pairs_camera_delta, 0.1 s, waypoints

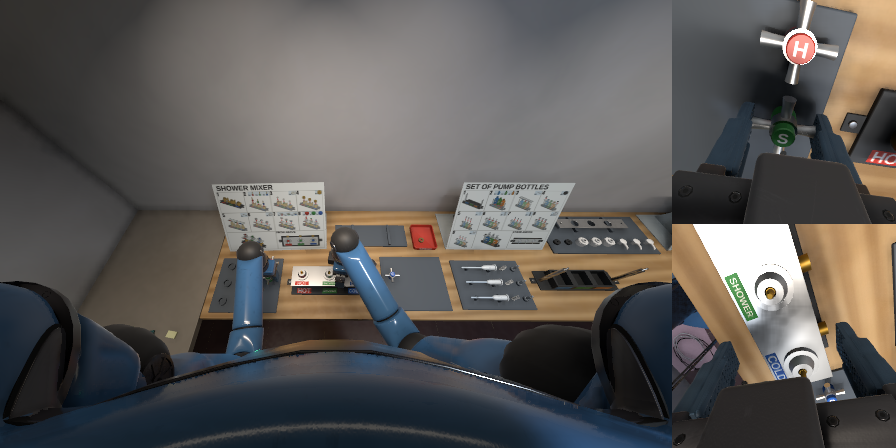R 21 165 790, -1 54 84, 17 -83 53, 94. L -264 211 879, 0 54 84, 100 1 0, 55. Base. Head 0 57. Camera 890, 0 -54 -84

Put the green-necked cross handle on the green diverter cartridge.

R: position x=+20 y=-2 z=-1 rotation rx=-0.5 ry=+3.1 rz=+4.7 | L: position x=+1 y=-10 z=-15 rotation rx=-0.1 ry=+0.3 rz=+0.5 grip=-15 | base forward=+0 left=+0 turn_left=+0.0 | head pan=+0.0 tilt=-0.7
